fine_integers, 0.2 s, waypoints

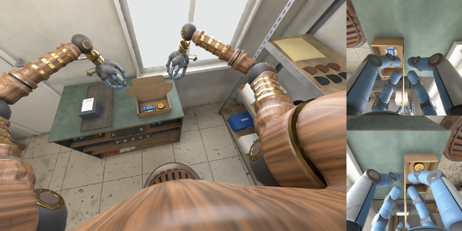R 751 -162 244, -2 29 -96, -70 68 22, 28, tips 0 -24 179, 24 0 179, 0 24 179, -24 0 179. L 752 197 244, -2 -29 -96, 70 68 -22, 28, tips 0 24 179, 24 0 179, 0 -24 179, -23 0 178. Base. Camera 104 -14 840, 48 -11 -87, -22 -98 0
75147,-16204,24417,-11498,27938,4250,2779,0,-2372,17915,2422,20,17898,7,2368,17853,-2365,-3,17912,75194,19716,24436,11532,27898,-4272,2831,0,2408,17884,2396,26,17899,11,-2384,17904,-2341,5,17838,0,0,0

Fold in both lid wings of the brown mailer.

74941,-15752,22795,-11485,27880,4257,2783,0,-2364,17915,2429,20,17894,6,2356,17855,-2358,-1,17915,74927,19205,22905,11462,27878,-4256,2800,0,2414,17884,2403,31,17842,11,-2384,17849,-2377,13,17835,0,5,1
